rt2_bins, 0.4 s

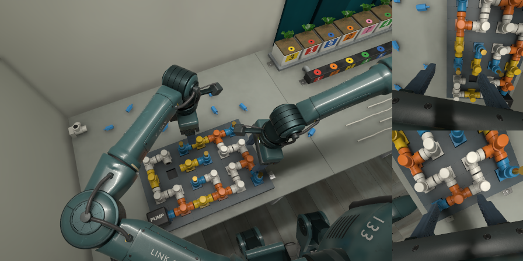R 366 118 96, 4 21 -98, 99 -13 1, 71. L 472 282 164, 0 0 -100, -100 4 0, 80. Base. Camera 147 300 798, 44 -5 -90, -24 -97 -6

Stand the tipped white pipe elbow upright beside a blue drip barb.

0 97 84 148 127 127 172 71 128 128 128 128 128 128 69 128 128 128
